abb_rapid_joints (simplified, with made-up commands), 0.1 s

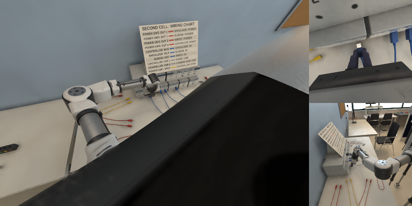R joints -9 92 103 103 -69 -72 -79, 690 -354 42, 33 -12 -94, -34 -94 0, 14. Torso joints 648. Base. Head -37 51. Camera 231 -46 633, 50 -38 -78, -60 -80 0
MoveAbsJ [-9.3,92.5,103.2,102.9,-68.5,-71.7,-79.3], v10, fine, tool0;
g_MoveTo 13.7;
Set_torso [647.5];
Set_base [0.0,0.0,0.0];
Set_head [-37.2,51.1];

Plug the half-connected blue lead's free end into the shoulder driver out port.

MoveAbsJ [-8.9,92.4,103.9,101.9,-68.4,-70.9,-79.1], v40, fine, tool0;
g_MoveTo 0.0;
Set_torso [650.0];
